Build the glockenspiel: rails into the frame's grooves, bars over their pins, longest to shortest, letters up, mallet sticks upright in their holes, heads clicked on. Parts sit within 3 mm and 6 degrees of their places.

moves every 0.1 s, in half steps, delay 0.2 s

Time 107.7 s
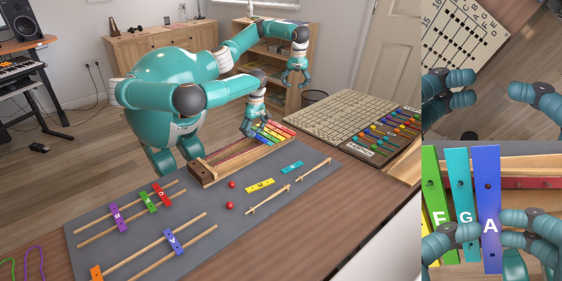C534 R534642462500600501417500444016t500482630i512515631m488515631e479574412 L590621525500600501405500531028t500523629i512478630m488478630e558567593

R497506504499500498500
R497512504
R500516500
R500522500
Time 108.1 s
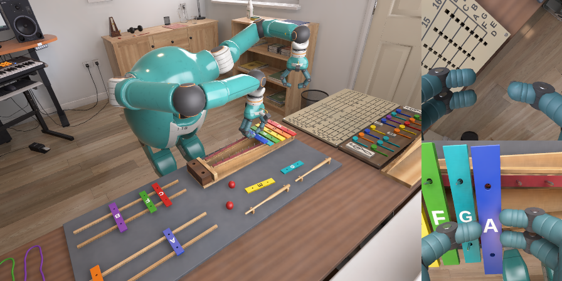C534 R534642463501600500417501444016t500482630i512515631m488515631e479574412 L590621526500600501405500531028t500523629i512478630m488478630e558567593

R500526500
R500518500
hold
Rt500506497i500495498
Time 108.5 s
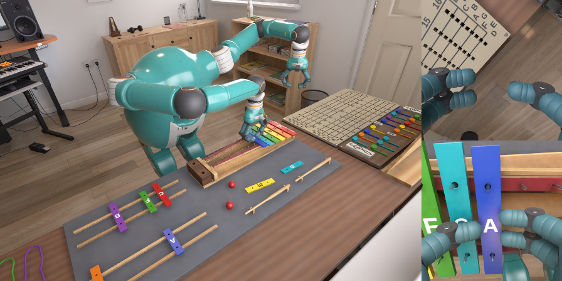C534 R534647463501600500417501444016t500482630i512515631m488515631e479577412 L590621526500600501405500531028t500523629i512478630m488478630e558567593

Rm500495498
Rt500505497i500496498m500496498
Rt500502499i500499499m500499499
R500504500t500499500i500501500m500501500
R500500500t500497500i500502500m500502500
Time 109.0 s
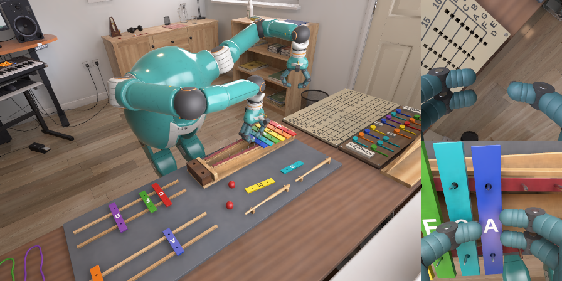C534 R534647463501600500417501444016t500482630i512515631m488515631e479577412 L589621526500600501405500531028t500523629i512478630m488478630e558567593

R499494498t500496501i500504500m500504500
R496478495t500494501i500505500m500505500
R489462490t500494500i500507499m500507499
R471460472t500496500m500505500
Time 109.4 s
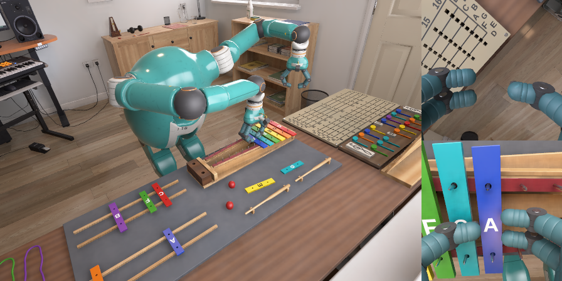C534 R534647462501600500417501444019t500480629i512517631m488517631e479577412 L590621526500600501405500531028t500523629i512478630m488478630e558567593

R453470452m500503500
R436486435501500502500
R427498424
R418506415
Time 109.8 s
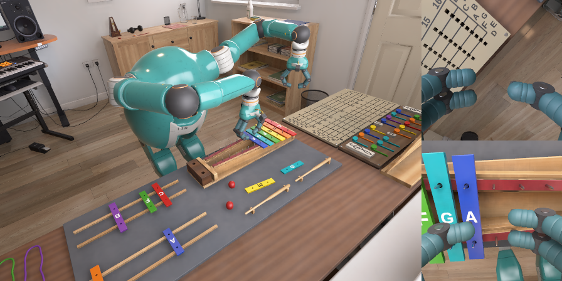C534 R528640456501600500417501444031t500475630i512523630m488523631e473573405 L590621526500600500405500531028t500523629i512478630m488478630e558567593

R412510411
R410512408e388496440
R410512408
R409512410
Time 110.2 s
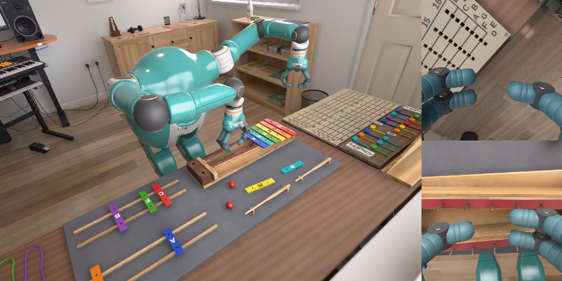C534 R510640439501600500417501444032t500475630i512524630m488523631e453573390 L590621526500600500405500531028t500523629i512478630m488478630e558567593

R409510410
R405512412
R402512418e372496496
R397512427e369490509
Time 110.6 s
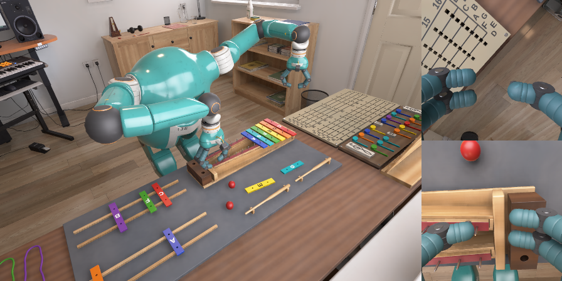C534 R493643421501600500417501444032t500475630i512524630m488523631e426573381 L590621526500600500405500531028t500523629i512478630m488478630e558568593

R391512434e369486522
R387514443
R386512450
R382514456501500502500
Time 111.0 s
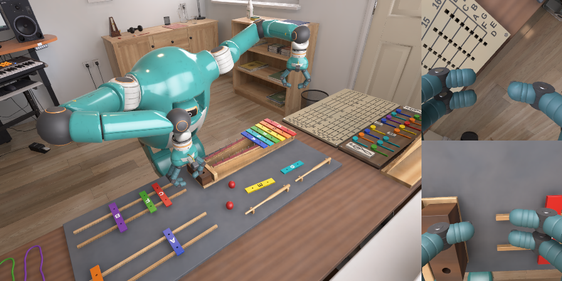C534 R468646402501600500417500444032t500475630i512524630m488523631e397572383 L589621526500600501405500531028t500523629i512478630m488478630e558567593

R385514457
R392512458
R401510463
R411510467
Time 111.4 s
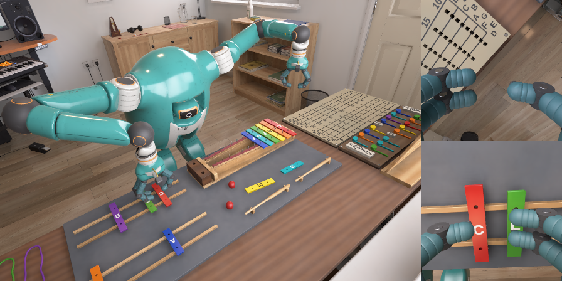C534 R442648392500600500417500444032t500475630i512524630m488523631e370568395 L589621526500600500405500531028t500523629i512478630m488478630e558567593

R422512470
R433512474
R443512478e472498533
R457516485e482500522
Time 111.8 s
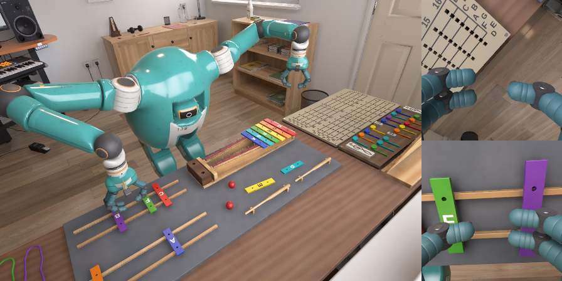C534 R422651384500600500417499443032t500475630i512524630m488523631e357564408 L589621526500600500405500531028t500523629i512478630m488478630e558567593

R471518489
R484514494
hold
hold
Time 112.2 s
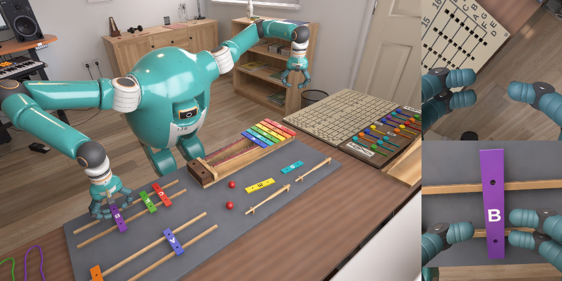C534 R412654381499600500418499443032t500475630i512524630m488523631e353563413 L589621526500600501405500531028t500523629i512478630m488478630e558567593

hold
R504516498499500498500t500507500i500492500m500495500
R505530497i500490500
R504524498i500495500m500495500
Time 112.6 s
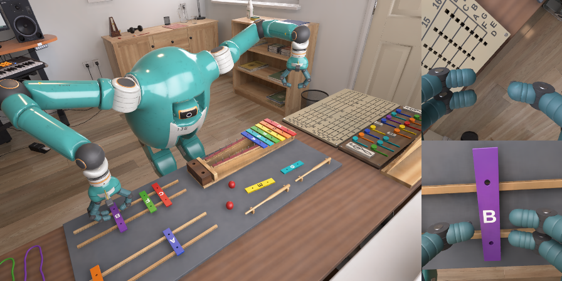C534 R412655380499600499418499443031t500475630i512524630m488523631e353563413 L589621526500600501405500531028t500523629i512478630m488478630e558567593

R502510499t500503500i500495500m500495500
R500504500t500499500i500500501m500495500
Rt500500499i500497499m500498499
Rt500502498i500496498m500498498
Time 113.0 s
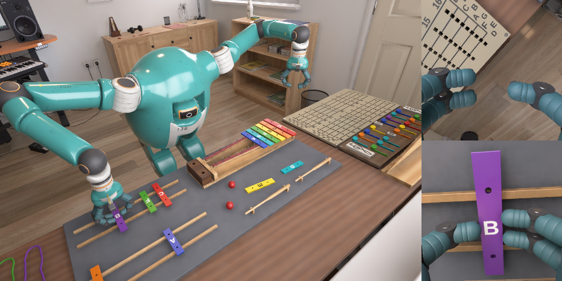C534 R412659380500600499418499443018t500482630i512516631m488517631e355564411 L590621526500600501405500531028t500523629i512478630m488478630e558567593

Rm500498499
Ri500496499
R500500500
hold
R500498500
R500496500
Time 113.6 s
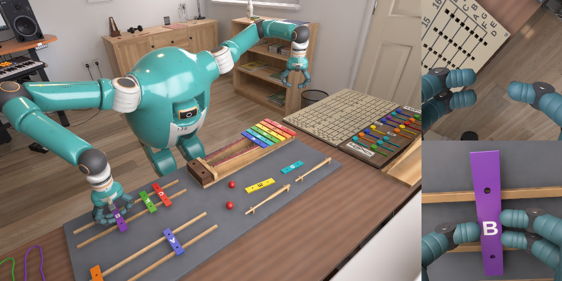C534 R412659380500600499418500443017t500481629i512515630m488516630e355564411 L589621526500600501405500531028t500523629i512478630m488478630e558567593

R503494501m500498499
R508486503t500504499i500496499m500498499
R517476508m500498499
R535472512t500505498i500495498m500497499
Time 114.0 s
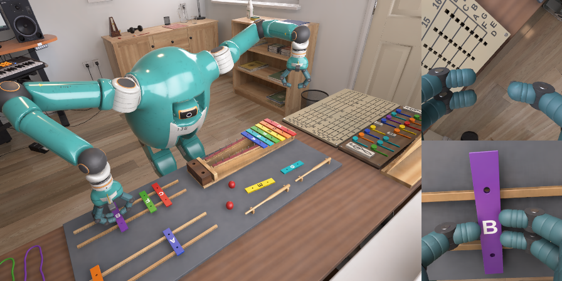C534 R412658380500600499418500443016t500481629i512514630m488515630e354564411 L589621526500600501405500531028t500523629i512478630m488478630e558567593

R551472520t500506498i500494498
R567476524t500506497i500493497m500496499
R579480527t500507497
R591480532t500508496i500492496m500495498
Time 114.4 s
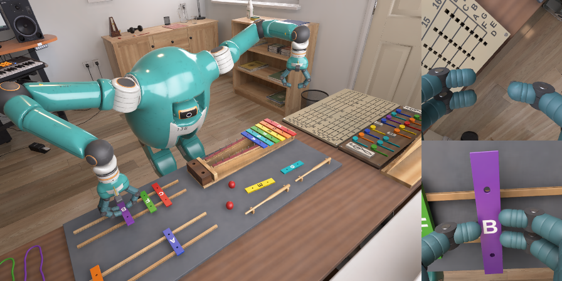C534 R420653383500600499417499444016t500482630i512514631m488515630e356564409 L589621526500600501405500531028t500523629i512478630m488478630e558567593

R599480537m500494498
R609480539t500507496m500495498e589518431
R616478540i500493496m500496498e605514433
R619476546t500506497i500493497e619514439
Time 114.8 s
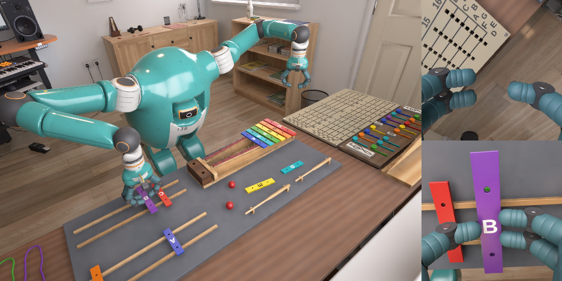C534 R439649390500600499417500444016t500482630i512514631m488515631e367568397 L589621526500600501405500531028t500523629i512478630m488478630e558567593

R618478553t500505498i500494497m500497499e625510450
R612478560e629506464
R608478569m500498499e633504477
R603480578t500504497i500495497e634500490
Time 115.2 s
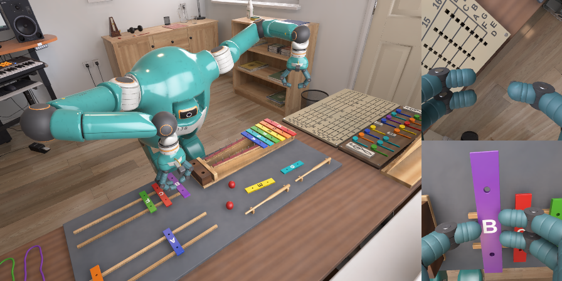C534 R465644400500600500417500444016t500482630i512514631m488514631e393571384 L589621525500600501405500531028t500523629i512478630m488478630e558567593

R597480585e631496502
R594480591t500504498i500495498e631492516
R591482594m500499500e630494527
R590480592e624492539
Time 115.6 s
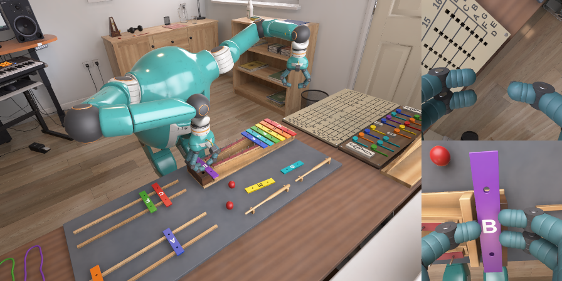C534 R485640414500600500417500444016t500481630i512514631m488514631e422571381 L590621525500600501405500531028t500523629i512478630m488478630e558567593

R587482591e618494548
R582484585e606490556
R575486580
R567492572
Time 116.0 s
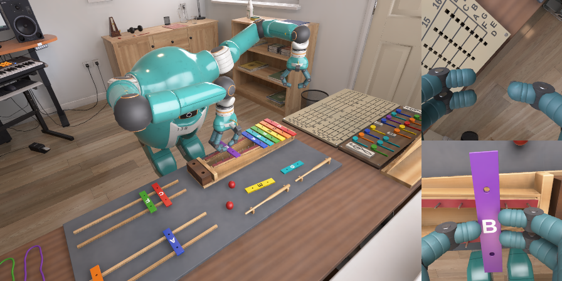C534 R507635437500600500417500444016t500481630i512514631m488514631e450569389 L590621526500600501405500531028t500523629i512478630m488478630e558567593

R560500562t500503498
R550512549
R538526538
R524534522
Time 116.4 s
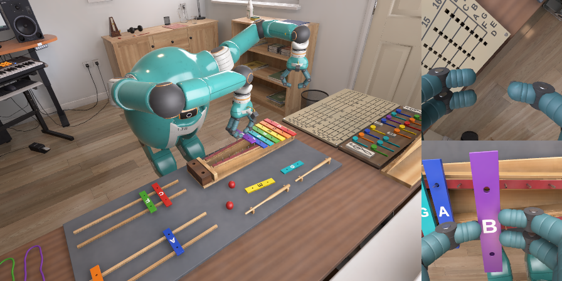C534 R522634453500600500417501444016t500481630i512514631m488514631e468568401 L590621526500600501405500531028t500523629i512478630m488478630e558568593

R511534508
R503522501
R500508500499498498500
R498500501
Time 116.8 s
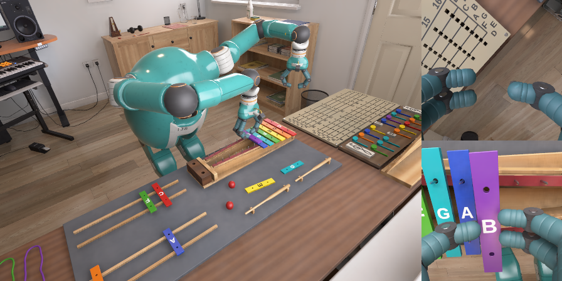C534 R528640458501600501417501444016t500481630i512514631m488514631e474572406 L590621526500600501405500531028t500523629i512478630m488478630e558568593

hold
hold
R499504498503502501500
R498510496504504503500
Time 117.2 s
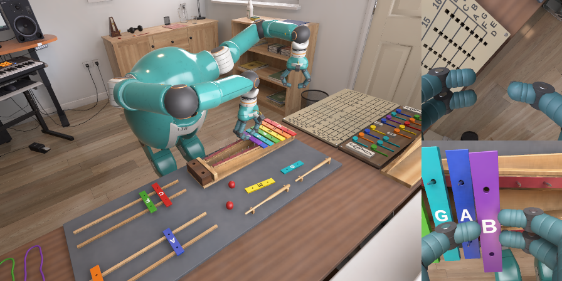C534 R528641458501600500418501443016t500481630i512514631m488514631e474573406 L590621526500600501405500531028t500523629i512478630m488478630e558568593

R498514496
R499516498
R500522500
R500524500
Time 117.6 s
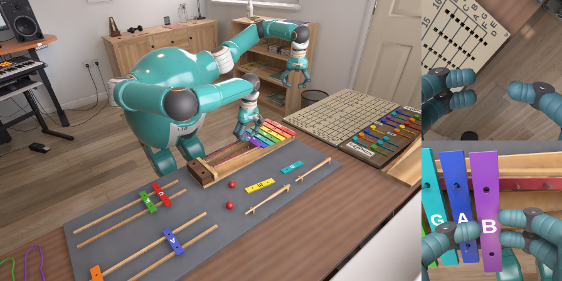C534 R527643458500600502417501445016t500481630i512514631m488514631e474574406 L590621525500600501405500531028t500523629i512478630m488478630e558568593

R500516500
hold
hold
R500502500t500502499i500497498m500500499
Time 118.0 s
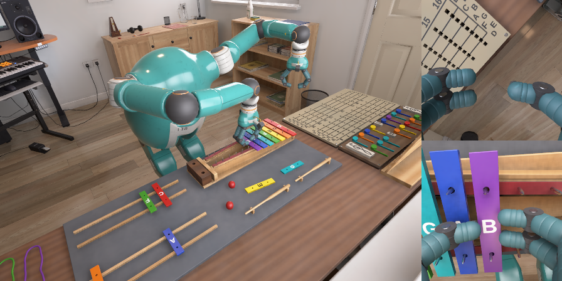C534 R527647458500600502417501445016t500481630i512514631m488514631e474577406 L590621526500600501405500531028t500523629i512478630m488478630e558568593

Rt500501500i500499500m500499500
R500500500t500499500i500501500m500501500
R500494500t500497500i500502500m500502500
R496478495t500496500i500504500m500504500
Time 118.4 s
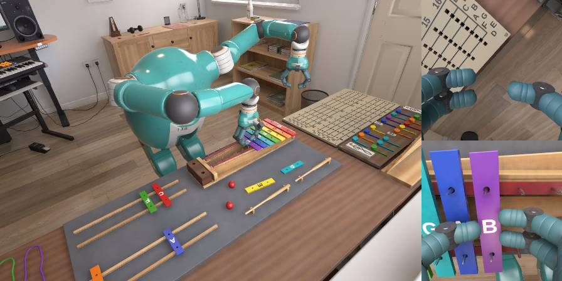C534 R527647458500600502417501445016t500481630i512514631m488514631e474577405 L589621526500600501405500531028t500523629i512478630m488478630e558568593

R490462489t500493500i500510500m500509500
R475462470t500496500
R458474449i500506499
R443488430
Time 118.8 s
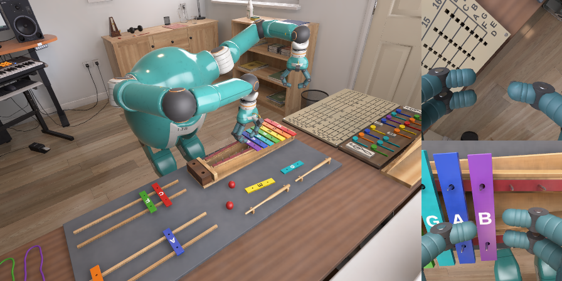C534 R527643457500600502417501445024t500477630i512518631m488518631e473574404 L590621526500600501405500531028t500523629i512478630m488478630e558568593

R435500418t500500499e416490440
R429510410
R423514406
R415516405
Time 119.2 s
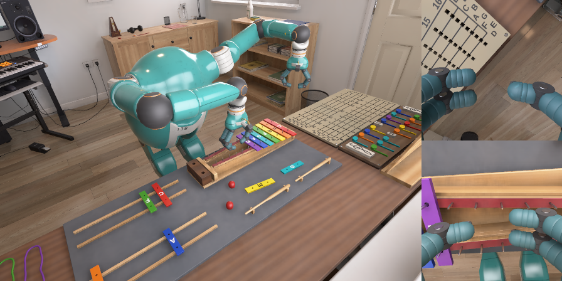C534 R513640440501600502417502445032t500475630i512524631m488524631e458572393 L590621525500600500405500531028t500523629i512478630m488478630e558567593

R411514409498500501500
R403516422
R396518434e373498480
R389516448e371490494
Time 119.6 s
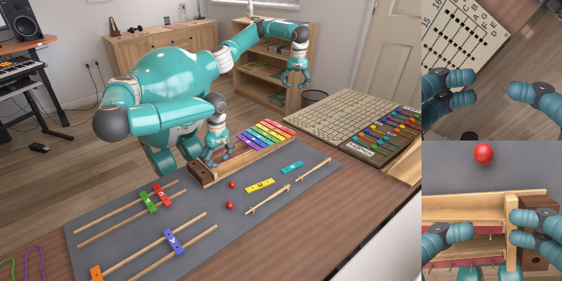C534 R494643420501600501417501445032t500475629i512524631m488524631e434573382 L589621525500600500405500531028t500523629i512478630m488478630e558567593

R386516461e372492505
R391516470e379496515
R399514474500498500500e388490526
R410516478
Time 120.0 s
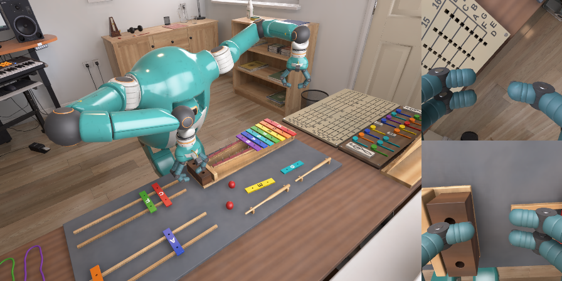C534 R470647409501600500417501445032t500475629i512524631m488524631e405572381 L589621525500600500405500531028t500523629i512478630m488478630e558567593

R423514481500500500500
R433518485
R446522488
R463526491
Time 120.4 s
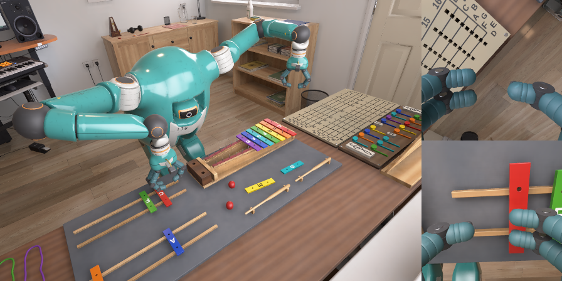C534 R451650405501600500417501444032t500475629i512524631m488524631e383571387 L589621526500600500405500531028t500523629i512478630m488478630e558567593

R480526494
R492518497
hold
hold
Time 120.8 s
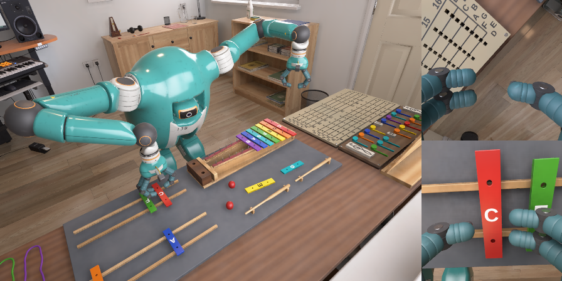C534 R444655403501600500417501444032t500475629i512524631m488524631e375571392 L589621526500600500405500531028t500523629i512478630m488478630e558567593

hold
R504514498497500499500t500505500i500495500m500494499
R505526497
R504520498i500495500
R501508497t500503500i500495500m500495500
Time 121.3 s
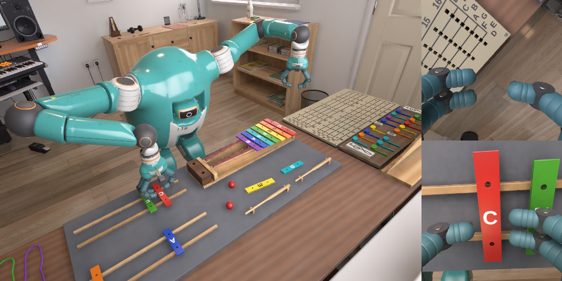C534 R444657403501600499417500444030t500476629i512523631m488523631e375571391 L589621526500600501405500531028t500523629i512478630m488478630e558567593

Ri500495500m500495500
Rt500502500
Rt500499500i500500499m500500499
Rt500501499i500498499m500498499
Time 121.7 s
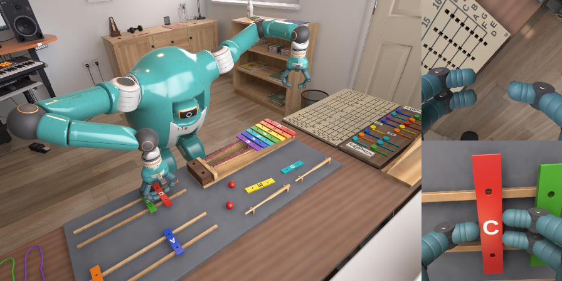C534 R445659403501600499417500444019t500481629i512517631m488517631e376572390 L589621526500600501405500531028t500523629i512478630m488478630e558567593

Rt500503499i500497499m500497499
hold
Rt500503499
R500498500t500503499
R500496500
R503494501i500497499m500497499
R508484503t500503499m500497499
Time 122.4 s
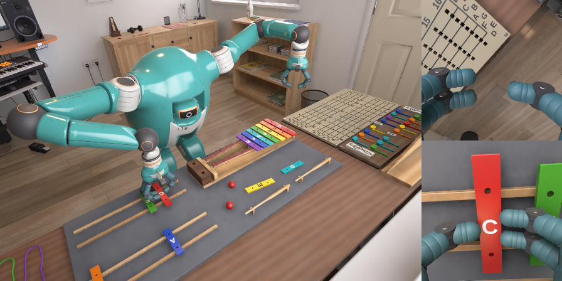C534 R445659403501600499417500444017t500481629i512515631m488515631e376572390 L589621526500600501405500531028t500523629i512478630m488478630e558567593

R518474505t500504498i500497499
R534470506t500505498m500496499
R551472509i500496499
R568472512t500506497i500495498m500495498e568500470
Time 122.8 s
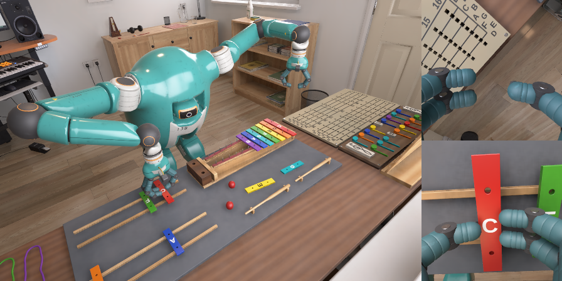C534 R447655403501600499417500444016t500482629i512515631m488515631e377572390 L589621526500600501405500531028t500523629i512478630m488478630e558567593

R578474516m500494498e587500470
R589474520t500507496i500494497m500493497e602502472
R600472524t500508496e611504477
R608470533t500507497e621500485
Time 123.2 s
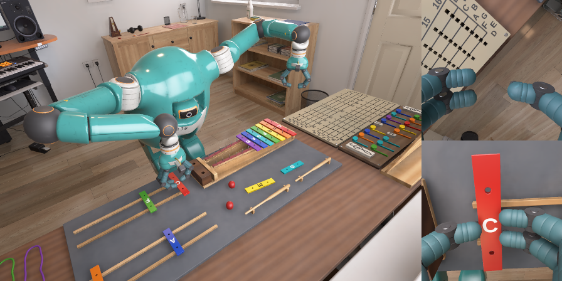C534 R463649406501600499417500444016t500482630i512515631m488515631e391572384 L589621525500600501405500531028t500523629i512478630m488478630e558567593

R611470543m500494497e628498495
R608468560t500506497i500495498e630494507
R600470572m500495498e626492518
R590472583t500505497i500496499m500496498e622492529
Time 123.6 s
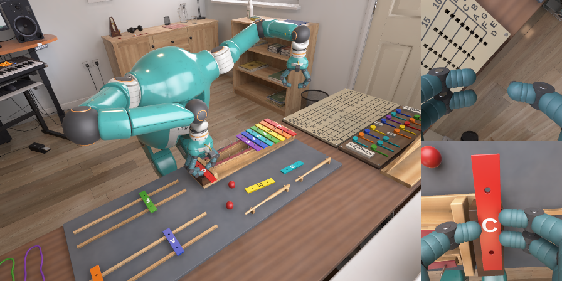C534 R486643415501600499417500444016t500482630i512514631m488514631e417572380 L590621525500600501405500531028t500523629i512478630m488478630e558567593

R581472592i500497499e613486537
R572476592e605486545
R566480584t500504497e595488550
R560486576m500497498
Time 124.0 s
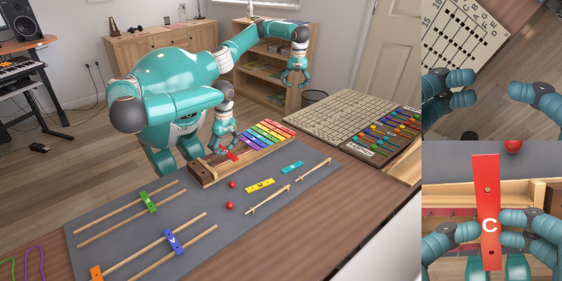C534 R506637433501600500417501444016t500482630i512514631m488514631e444570386 L590621525500600501405500531028t500523629i512478630m488478630e558567593

R550494569t500504498
R542508556
R533522542m500496498
R520532524
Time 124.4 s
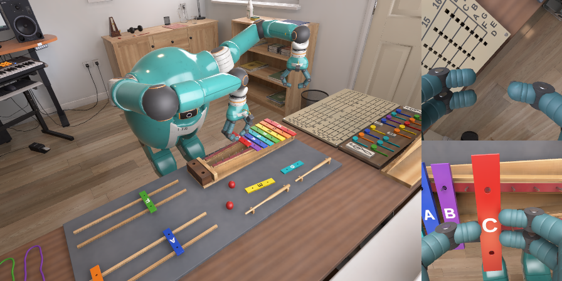C534 R518634450501600500417501444016t500481630i512514631m488514631e462568397 L590621526500600501405500531028t500523629i512478630m488478630e558568593

R509534509t500505497
R503522501
hold
hold
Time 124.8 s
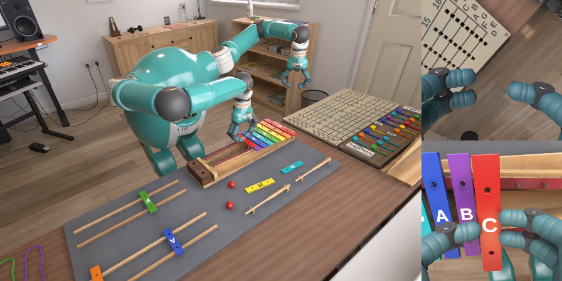C534 R522641454501600500417501444016t500482630i512514631m488514631e469572401 L590621526500600501405500531028t500523629i512478630m488478630e558568593

R497504499499498498500
R496508500
R497514499
R500516500
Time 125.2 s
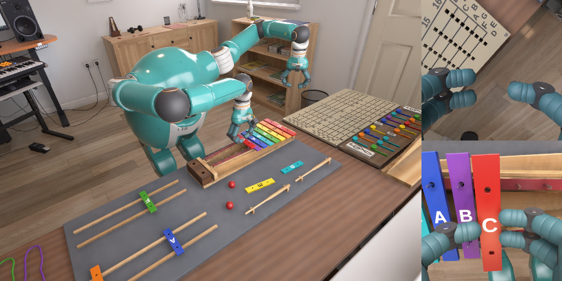C534 R521642454502600500418502443016t500482630i512514631m488514631e469573401 L590621526500600501405500531028t500523629i512478630m488478630e558568593

R500522500
R500526500
R500518500
hold
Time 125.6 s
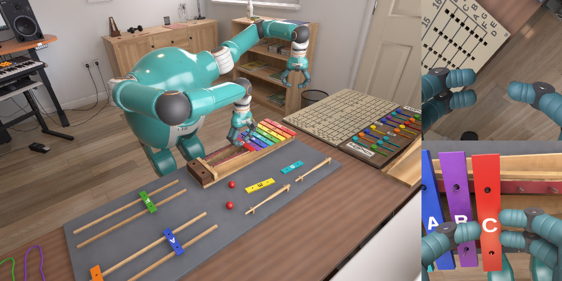C534 R521646454502600500418501443016t500482630i512514631m488514631e469575401 L590621526500600501405500531028t500523629i512478630m488478630e558568593

Ri500496498
hold
R500502500498498501500t500503498i500497498m500496498
Rt500501500i500499500m500499500
Rt500499500i500501500m500501500
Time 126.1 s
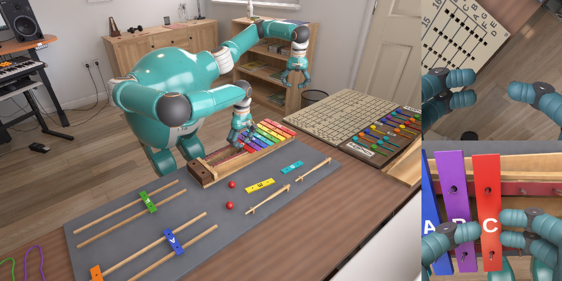C534 R521647454502600500418502443016t500482629i512515631m488515631e469576401 L589621526500600501405500531028t500523629i512478630m488478630e558568593

Rt500498500i500502500m500503500
R499496498t500496500i500504500m500504500
R496478495t500494501i500505500m500505500
R490460489t500494501i500508500m500507500
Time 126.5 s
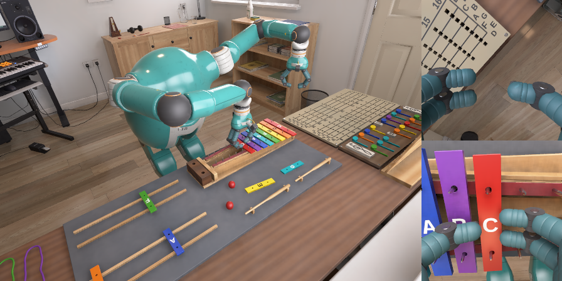C534 R521647454502600499418501443017t500482629i512515632m488515631e469576401 L589621526500600501405500531028t500523629i512478630m488478630e558568593

R475460470i500506499
R457470447t500499500m500504499e444476460
R443486430e422482448
R433498419
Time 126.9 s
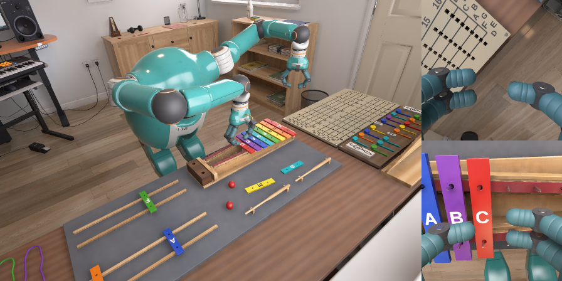C534 R519641451502600499418501443030t500475630i512522631m488522631e465572398 L590621526500600500405500531028t500523629i512478630m488478630e558568593

R426506409501502502500
R421510402
R418512402501500502500
R417512400e380500475
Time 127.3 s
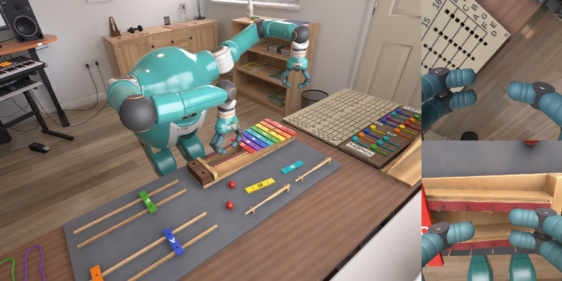C534 R505640433502600499418501443031t500475630i512524631m488524630e446570387 L590621526500600500405500531028t500523629i512478630m488478630e558567593

R420510401e380496486
R420510401e383498496
R420510401
R420512401
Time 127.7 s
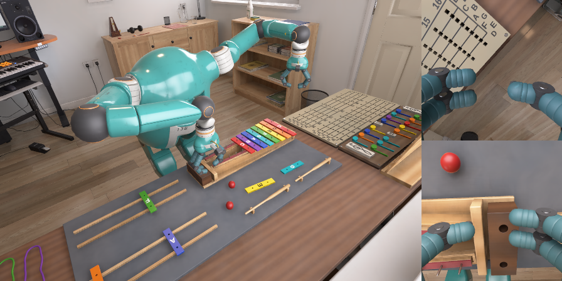C534 R487642412502600499418501443031t500475630i512524631m488524630e419571381 L589621526500600500405500531028t500523629i512478630m488478630e558567593

R420512401501500502500
R420510401
R422510400
R422512400
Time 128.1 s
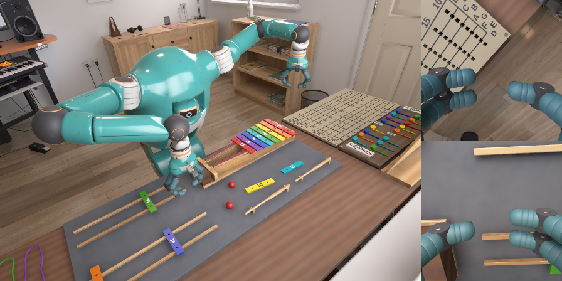C534 R469645390501600500418501443031t500475630i512524631m488524630e395572383 L589621526500600500405500531028t500523629i512478630m488478630e558567593

R420512401
R420510401
R422510400e472494515
R423510402e483494510
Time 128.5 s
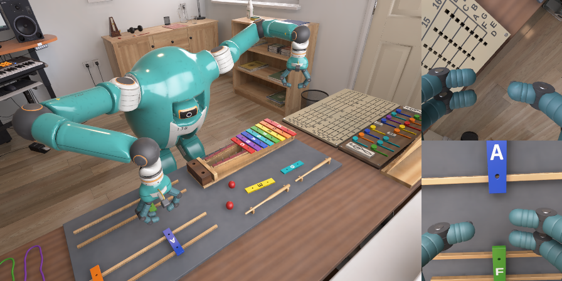C534 R453647371500600500418500443031t500475630i512524631m488524630e381571388 L589621526500600500405500531028t500523629i512478630m488478630e558567593

R428508408
R434510416
R440510424
R446510433498500501500
